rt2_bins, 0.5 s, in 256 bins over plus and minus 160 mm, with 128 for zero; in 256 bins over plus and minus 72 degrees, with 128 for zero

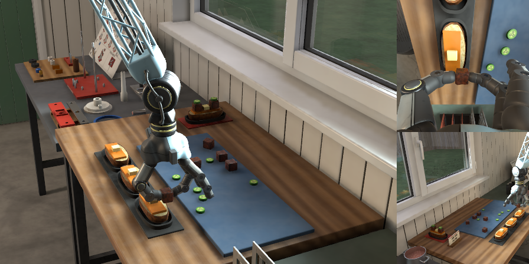R 648 -199 75, 3 0 -100, 100 -9 3, 23, tips 0 -26 158, 30 103 173, 0 20 160, -30 100 173. Base. Camera 126 -1288 800, 44 79 -42, 87 -49 0

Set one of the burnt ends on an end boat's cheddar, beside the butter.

0 113 134 126 128 128 129 242 128 128 128 128 127 129 128 128 128 128 128 128 128 128 128
